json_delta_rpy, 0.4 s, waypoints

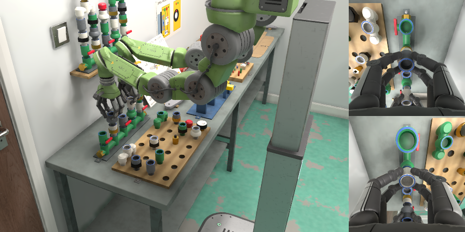R 605 -72 145, 0 0 -100, -100 -3 0, 14, tips 20 -14 146, 18 16 146, -18 16 146, -18 -16 145. L 604 81 149, 0 0 -100, 100 -2 0, 17, tips 19 15 146, 18 -17 146, -18 -19 146, -18 18 147. Base. Camera -179 1073 904, 37 -76 -53, -90 -44 0

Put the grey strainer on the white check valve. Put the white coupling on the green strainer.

{"right": {"position": {"x": -3.8, "y": 4.3, "z": 36.5}, "rotation": {"roll": 0.0, "pitch": 0.0, "yaw": -0.2}, "grip": 0.26, "thumb": {"thumb_x": -1.1, "thumb_y": -9.3, "thumb_z": 0.5}, "index": {"index_x": 0.0, "index_y": 9.3, "index_z": 0.6}, "middle": {"middle_x": 0.0, "middle_y": 8.7, "middle_z": 0.0}, "ring": {"ring_x": 0.0, "ring_y": -8.7, "ring_z": 1.1}}, "left": {"position": {"x": -4.6, "y": 6.4, "z": 36.8}, "rotation": {"roll": 0.0, "pitch": 0.0, "yaw": 0.1}, "grip": 0.25, "thumb": {"thumb_x": -1.0, "thumb_y": 7.8, "thumb_z": 0.0}, "index": {"index_x": 0.0, "index_y": -6.8, "index_z": 0.0}, "middle": {"middle_x": 0.0, "middle_y": -5.5, "middle_z": 0.0}, "ring": {"ring_x": 0.0, "ring_y": 6.6, "ring_z": 0.0}}}
